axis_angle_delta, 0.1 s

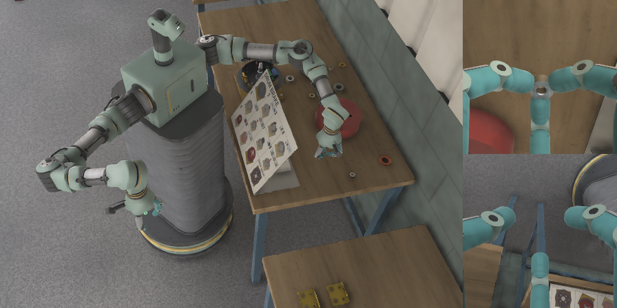R 382 -454 269, 0 0 -100, -64 77 0, 50, tips 0 -33 147, 29 16 147, -28 17 147. L 616 258 91, 0 0 -100, -10 -99 0, 15, tips 0 17 132, 13 -7 132, -13 -7 132. Base. Camera 1049 -804 1518, -40 46 -80, 76 65 0

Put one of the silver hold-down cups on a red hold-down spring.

right position: -0.2 0.2 0.2; rotation: -0.84 -0.52 0.15 0.1; gripper: 5.0; thumb: 0.0 0.0 0.0; index: 0.0 0.0 0.0; middle: 0.1 0.0 0.0
left position: -0.1 0.2 0.0; rotation: -0.71 -0.66 0.24 0.3; gripper: 0.0; thumb: 0.0 -0.2 -0.2; index: -0.4 0.3 -0.3; middle: 0.4 0.2 -0.3
base: -2.0 0.6 4.3
